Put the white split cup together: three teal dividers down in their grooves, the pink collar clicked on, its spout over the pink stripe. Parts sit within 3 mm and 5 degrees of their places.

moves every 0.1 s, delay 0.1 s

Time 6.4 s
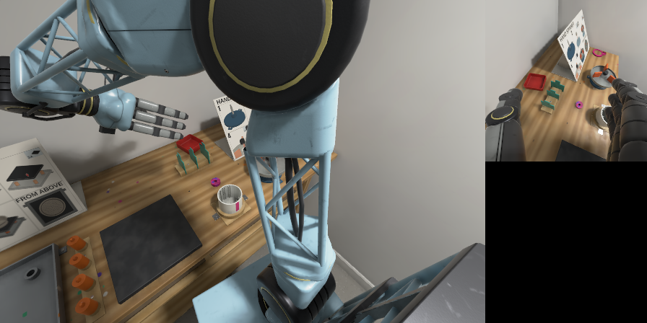C545 R438581377548561564583493445152t500408676i530590678m500590678r470590678e511509297

hold
B497500500
B488500500
B476500500
B464500500
B454500500
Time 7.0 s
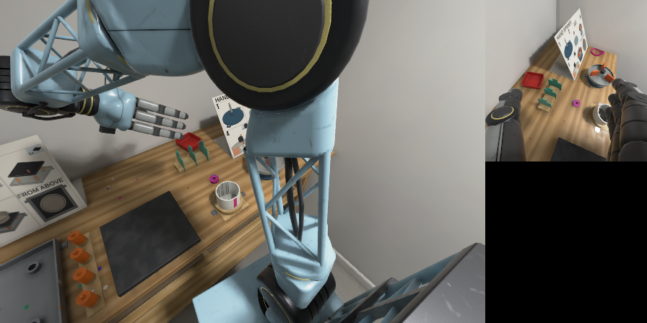C545 R438581378548561563583492445152t500408676i530590678m500590678r470590678e510509298

B445500499
B437500499
B432500499
B429500500
B429500500
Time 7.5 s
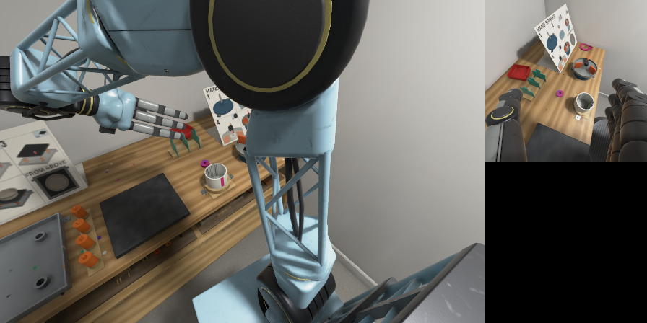C545 R438581377548561564583493445152t500408676i530590678m500590678r470590678e509509300

B430500500
B434500499
B440500499
B449500500
B459500500
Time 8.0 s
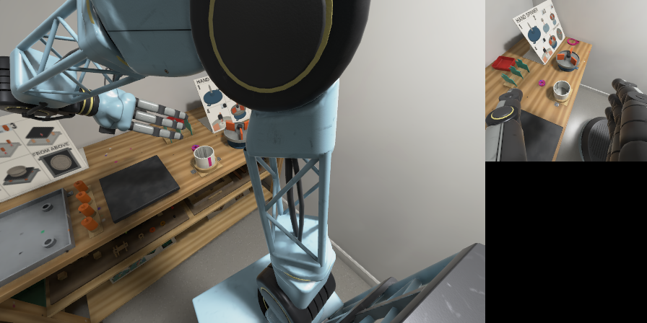C545 R438581377547561564583493445152t500408676i530590678m500590678r470590678e509509299

B471500500
B483500500
hold
hold
hold
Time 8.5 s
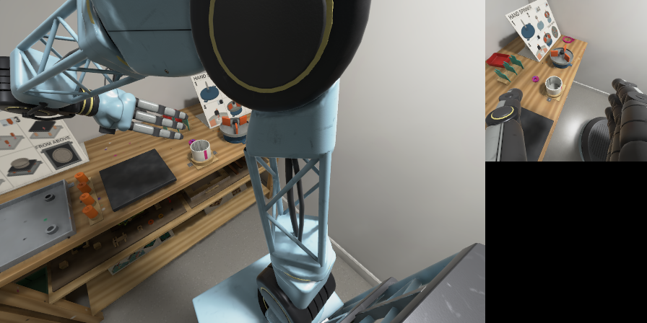C545 R438581377547561564583493445152t500408676i530590678m500590678r470590678e511509297

Ri500502499r500502499
Ri500510495r500510495
Ri500520490r500520490
Ri500523487r500523487
Ri500524484r500524484
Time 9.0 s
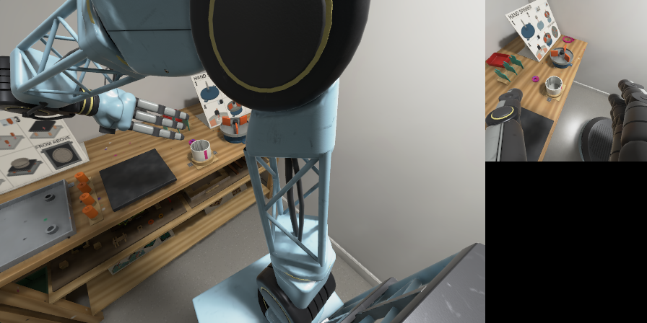C545 R438581377548561564583493445152t500408676i530599674m500590678r470599674e511509297

hold
Ri500511491r500511491
Ri500505496r500505496
hold
R498503507499497500500t500503500m500497500
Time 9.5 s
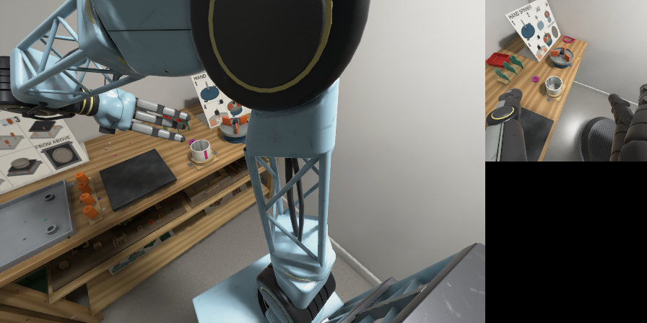C545 R438581377548561564583493445152t500407676i530625657m500590678r470625657e511509297

R493508521498491500500t500507500m500494500
R487515538496485500500t500509500m500491500
R483519551494480500500t500510500m500490500
R480522558494477500500t500510499m500490499
R479523560494475501500t500509499m500489499
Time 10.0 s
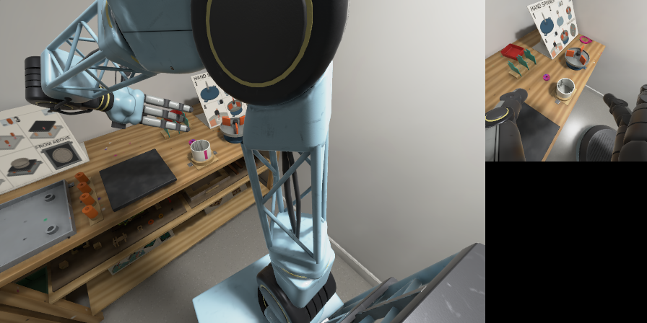C545 R432587394534565568593489464137t500418676i530625657m500579679r470625657e510510300

R479524560494475501500t500507500m500489500
R479524560494476501500t500506500m500489500
R479525561495477501500t500506500m500489500
R478526560495478502500t500507500m500489500
R478527559495478502500t500508500m500489500
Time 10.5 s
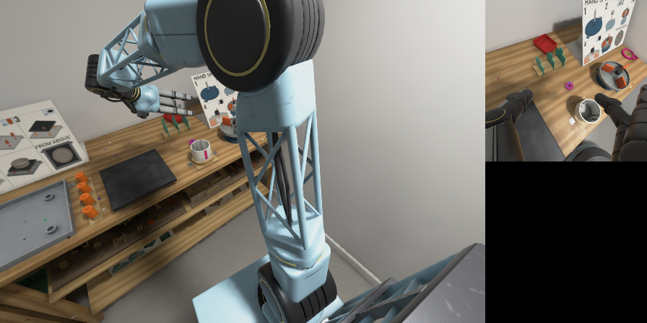C545 R421600424507573568599487504110t500428676i530625657m500562678r470625657e508513314

R476528559495479502500t500509499m500489500
R476529558496479501500t500509500m500488500
R475531556496480501500t500509500m500488500
R476531553496482502500t500509500m500488500e497534555
R475532550496484502500t500509500m500488500e495537554
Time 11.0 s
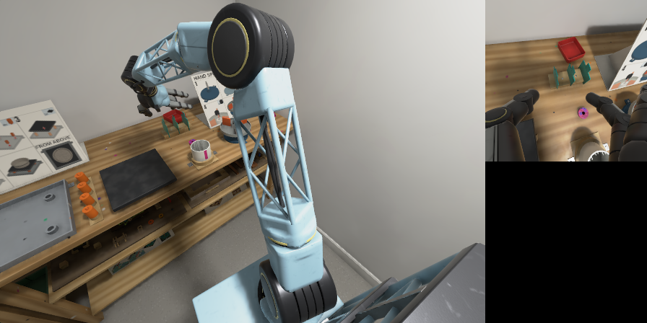C545 R408615452485579559592489539082t500440676i530625657m500545678r470625657e506525340

R475531545497485502500t500509500m500488500e494539550
R478528536498489501500t500509500m500488500e495537543
R483522526499493501500t500510500m500490500e496530531
R490511513500496501500t500511500m500495500e498516516
Rt500512500m500496500
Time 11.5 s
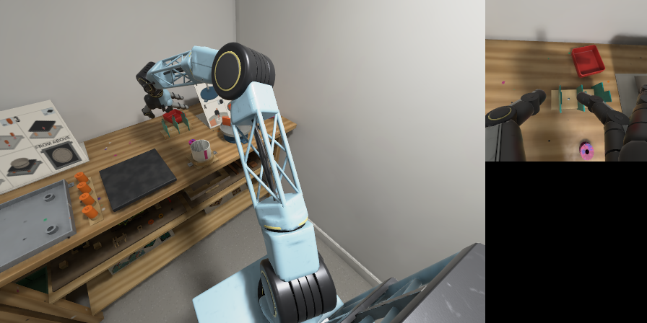C545 R398628470474582551583492556053t500452676i530625657m500529678r470625657e503543363

R500500500t500512500m500498500
Rt500512500
Rt500501500m500498500
Rt500508498i500498502m500487496r500498502
R500499499t500502500i500499500m500501500r500499500
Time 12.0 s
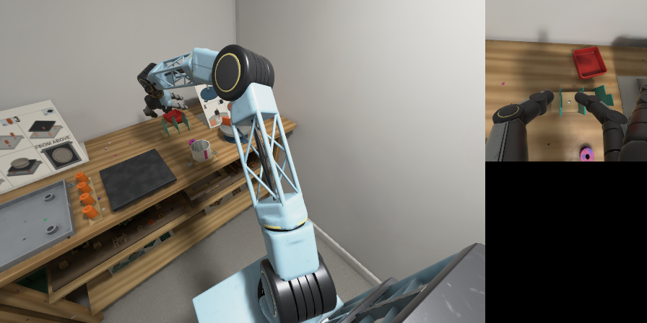C545 R398628471472582551582493556037t500465676i530625657m500525678r470625657e503545364

Rt500505500m500503501
R500499499t500504500i500501499r500501499
Rt500507498i500502498m500491497r500502498
Rt500501500i500505496m500501500r500505496
Rt500501500i500505496r500505496
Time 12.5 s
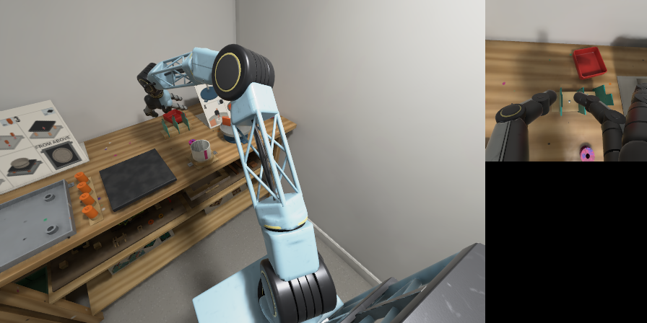C545 R397628470472582551582493556026t500472675i530621661m500521677r470621661e503544364

Rt500499501
Ri500503497r500503497
R500501500i500501499r500501499e500497501
Re499494501
Re499491502
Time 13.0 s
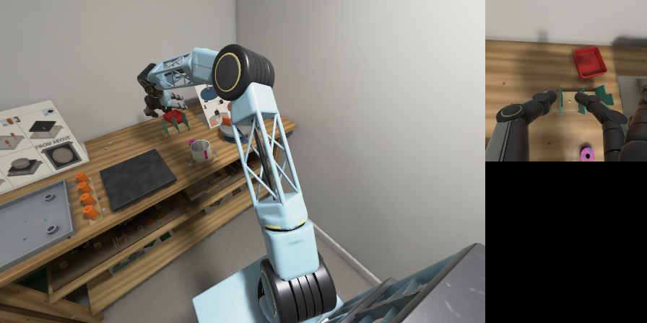C545 R397629470472582551582493556031t500471676i530625657m500526678r470625657e503545364

Re498489502
Re498486502
Re497485503
Re497484503
Re496483503
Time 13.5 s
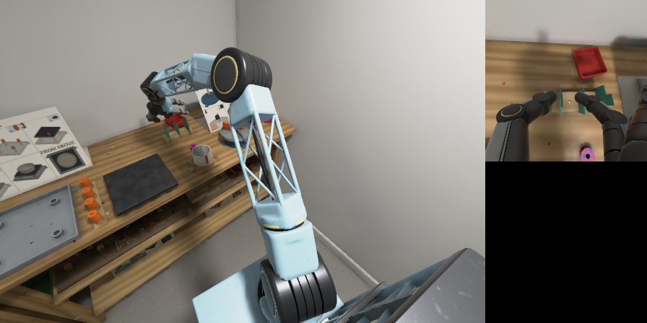C545 R397637470472582551582493556031t500471676i530625657m500526678r470625657e502547365

Re496483504
Re496483504
R501501500e496484504
Re496485503
Re496487502
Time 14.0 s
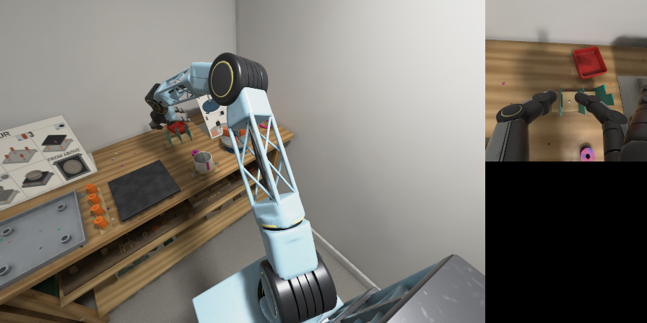C545 R398649470472582551582493556031t500471676i530625657m500526678r470625657e500550367

R500499500e496489502
Re497491501
hold
hold
hold
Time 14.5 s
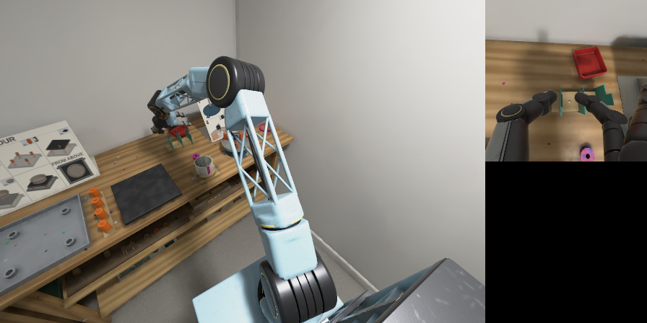C545 R398654470472582551582493556031t500471676i530625657m500526678r470625657e498551368

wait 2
R500499500
hold
R500500499t500502500m500498500
R500505497498499499500t500505500m500495500
R499510496497499498500
R499515496496499497500t500505500m500495500
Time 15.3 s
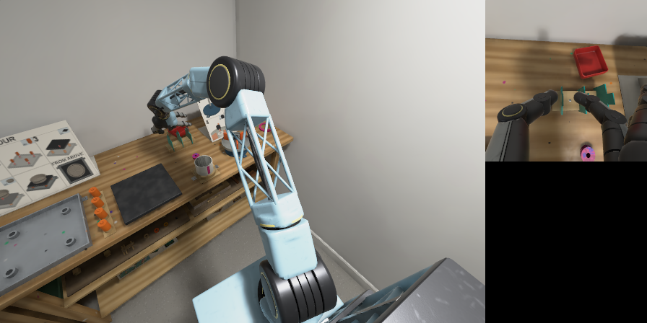C545 R397655470473583549582493557026t500474676i530625657m500523678r470625657e498551369

R498516497496499496500t500505500m500495500
R498515498497499497500t500505500m500495500
R498513500498499498500t500505500m500495500
R499510500t500505500m500495500
R500507501t500505500m500495500
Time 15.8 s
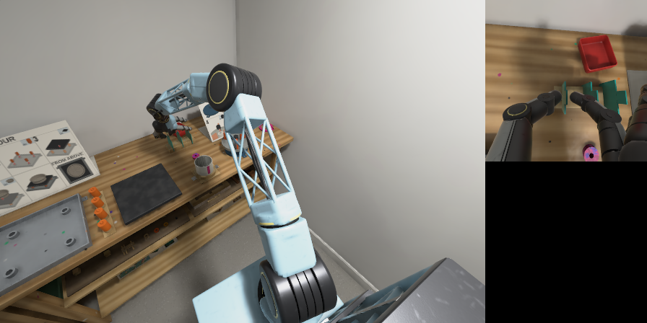C545 R397663469476586545581492559012t500481676i530625657m500516678r470625657e497557372

R500504501t500505500m500495500
R500501500t500505500m500495500
Rt500505500m500495500
R500500500t500505500m500495500
Rt500505498i500499501m500491496r500499501
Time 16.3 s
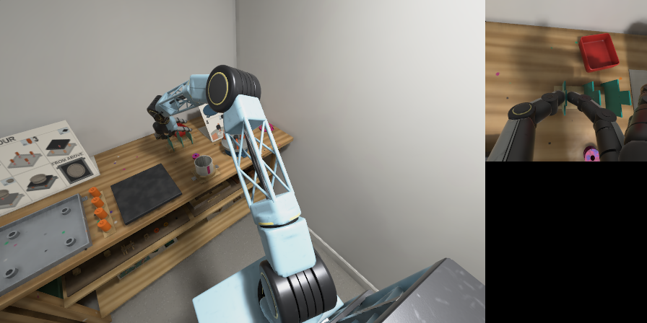C545 R397664469476586545581492559000t500487676i530625657m500510679r470625657e496558373

Rt500515492i500494505m500475486r500494505
Rt500525485i500493506m500461474r500493506
Rt500527484i500493506m500459472r500493506
R500497500i500492506r500492506
R500486500i500492506r500492506
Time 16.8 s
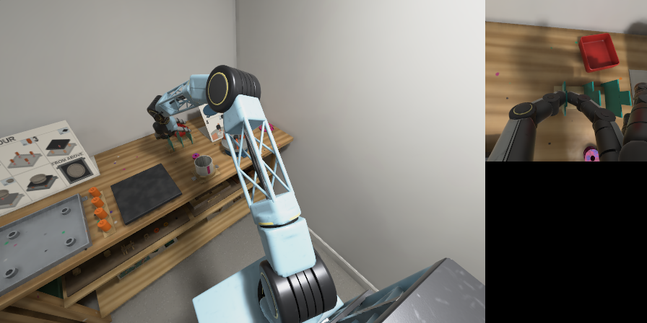C545 R397664469476586545581492559000t500489675i530618663m500508677r470618663e496558373

R502474498i500492506r500492506e506487494
R507461491i500492505r500492505e512477487
R515456482t500525486i500492505m500459472r500492505e519468480
R525457469e527460472
R534464460499500500500i500493504r500493504e531455465
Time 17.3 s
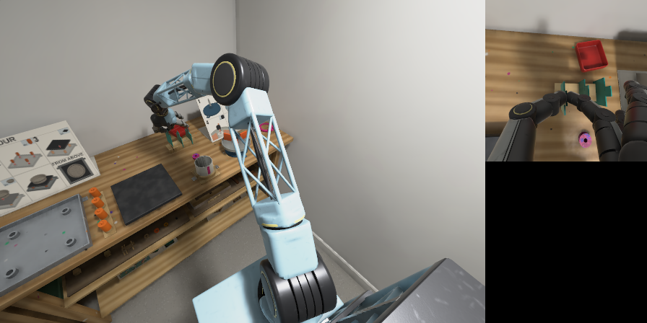C545 R401649464476586545581492559000t500490674i530606671m500509677r470606671e501550368

R539473454
R542479453499500500500
R545485453i500497502r500496502
R548489454
R550495455e528468452
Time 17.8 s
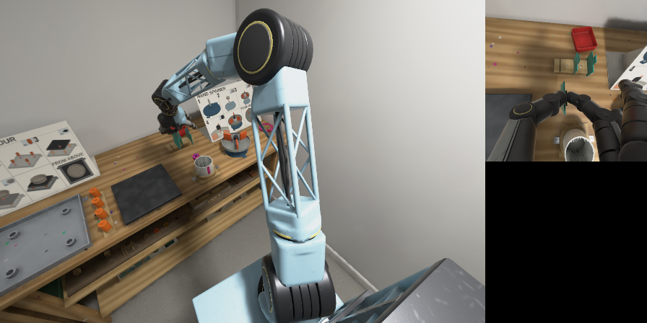C545 R421637441475586545581492558000t500490674i530600675m500509677r470599675e517528348

R552499456i500500499m500458472r500498501
R551501457
R548504460
R537509469i500497501
R525513479
